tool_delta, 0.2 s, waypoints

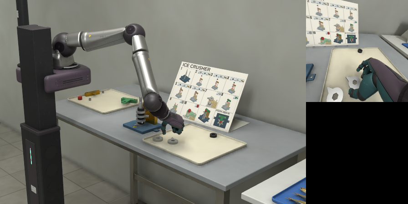R 87 755 1972, -10 89 44, 98 1 21, 37, tips 15 11 124, 15 83 125, 7 44 75, -10 40 66, -21 39 60. Base. Camera 813, 0 30 95, 100 0 0

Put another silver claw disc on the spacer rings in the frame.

R492505513500500498499t500500500i500500500m500500500r500500500l500500500 B500501500
